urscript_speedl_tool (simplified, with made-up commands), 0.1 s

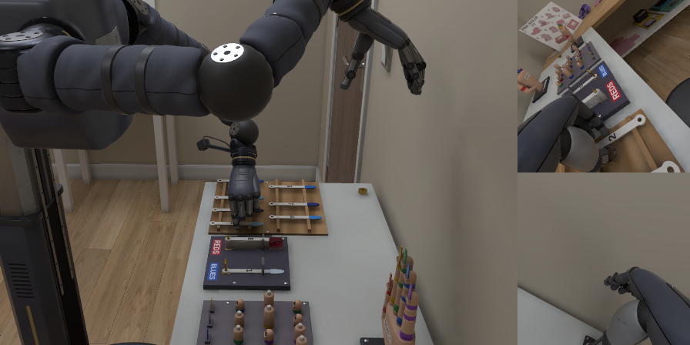R 213 273 889, 0 100 0, 100 0 -6, 96, tips 15 -12 123, 21 106 124, 4 106 125, -13 107 122, -28 104 102. L -49 681 1084, 0 100 -8, 1 8 100, 7, tips 15 -31 125, 16 -62 125, 7 -43 74, -9 -41 65, -21 -39 59. Camera 699, 0 45 89, 100 0 0

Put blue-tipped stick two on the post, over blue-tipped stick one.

right: speedl(in_tool([0.000, 0.000, 0.000, 0.00, 0.00, 0.00]), a=5)
right: rq_move(0)
right: set_thumb([0.000, 0.000, 0.000])
right: set_index([0.000, 0.000, 0.000])
right: set_middle([0.000, 0.000, 0.000])
right: set_ring([0.000, 0.000, 0.000])
right: set_little([0.000, 0.000, 0.000])
left: speedl(in_tool([0.000, 0.000, 0.000, 0.00, 0.00, 0.00]), a=5)
left: rq_move(255)
left: set_thumb([0.000, 0.000, 0.000])
left: set_index([0.000, 0.000, 0.000])
left: set_middle([0.000, 0.000, 0.000])
left: set_ring([0.000, 0.000, 0.000])
left: set_little([0.000, 0.000, 0.000])
